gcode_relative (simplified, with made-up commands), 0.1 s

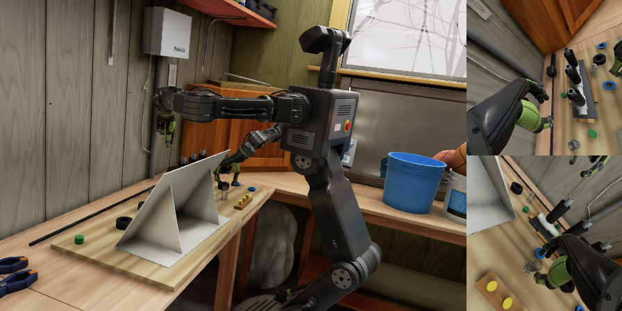R 336 123 99, 0 0 -100, 82 57 0, 41, tips 15 19 125, 24 74 126, 6 75 125, -10 40 66, -21 39 59. L 504 314 251, 0 0 -100, -69 72 0, 35, tips 15 -22 124, 23 -71 125, 7 -72 125, -9 -40 66, -22 -39 60. Base. Camera -573 1315 584, 58 -78 -24, -78 -62 12

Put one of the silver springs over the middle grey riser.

T1 G91 G1 X0.0 Y0.2 Z-5.7 A0.0 B0.0 C0.0 S41.5
T2 G91 G1 X0.0 Y0.0 Z0.0 A0.0 B0.0 C0.0 S35.2
